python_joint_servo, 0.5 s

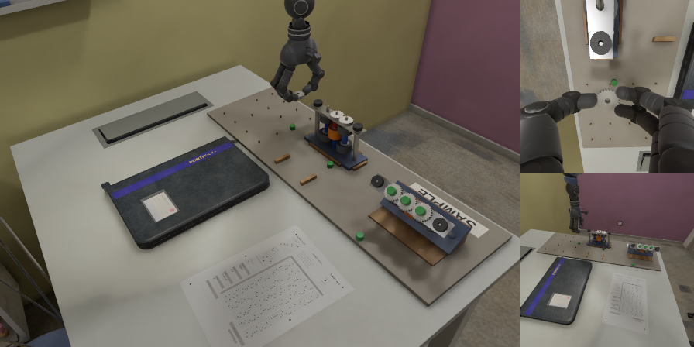R joints 86 61 -104 78 -72 2 -28, 776 -624 123, -1 1 -100, -72 70 2, 26, tips 0 -26 158, 15 22 160, -15 23 160. Torso joints 794. Base. Camera -230 -836 705, 72 25 -65, 27 -96 -7
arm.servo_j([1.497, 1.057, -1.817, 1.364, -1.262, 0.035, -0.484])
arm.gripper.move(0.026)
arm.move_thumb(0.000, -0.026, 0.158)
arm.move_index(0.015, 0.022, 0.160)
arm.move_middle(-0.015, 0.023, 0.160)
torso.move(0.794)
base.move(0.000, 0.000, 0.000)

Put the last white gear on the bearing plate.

arm.servo_j([1.535, 1.199, -1.807, 1.410, -1.307, 0.036, -0.638])
arm.gripper.move(0.012)
arm.move_thumb(0.000, -0.024, 0.157)
arm.move_index(0.015, 0.020, 0.159)
arm.move_middle(-0.015, 0.020, 0.159)
